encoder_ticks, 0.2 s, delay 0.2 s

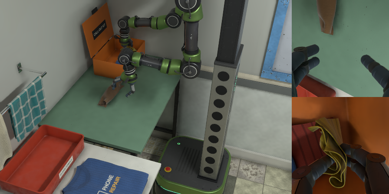R joints -1 22 59 7 -80 93, 593 -279 96, -2 -55 -84, -6 -84 55, 0, tips 0 -10 146, 12 7 147, -12 7 148. L joints 9 -12 111 -2 -113 -10, 418 269 152, 44 0 -90, -90 0 -44, 70, tips 0 44 146, 12 -43 147, -12 -43 147. Torso joints 799. Base. Camera -290 1824 1401, 27 -75 -60, -94 -34 1
2041,2303,2725,2126,1132,3107,0,0,-10,146,12,7,147,-12,7,148,2153,1915,3311,2021,763,1936,70,0,44,146,12,-43,147,-12,-43,147,799,0,0,2048

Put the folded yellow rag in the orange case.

2016,2323,2656,2121,1173,3114,0,0,15,133,12,-12,138,-12,-13,137,2153,1915,3311,2021,763,1935,70,0,44,146,12,-43,147,-12,-43,147,799,0,0,2048
